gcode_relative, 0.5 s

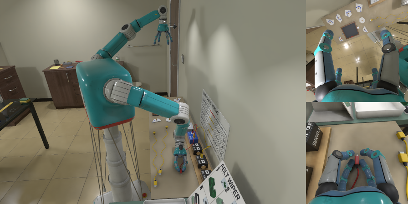R 298 -397 22, -42 -74 -53, -43 68 -60, 21, tips 0 -17 123, 19 0 124, 0 17 123, -17 0 123. L 530 218 651, 0 0 -100, 0 -100 0, 126, tips 0 73 123, 73 0 123, 0 -73 123, -73 0 123. Base. Camera -162 -1034 868, 38 81 -45, 90 -44 -4

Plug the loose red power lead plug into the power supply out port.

T1 G91 G1 X0.0 Y-0.2 Z-0.7 A0.0 B0.0 C0.0 S0.0
T1 M100 (thumb) 0.0 19.0 -16.4
T1 M100 (index) -28.4 0.0 -24.9
T1 M100 (middle) 0.0 -29.3 -27.5
T1 M100 (ring) 28.8 0.0 -27.4
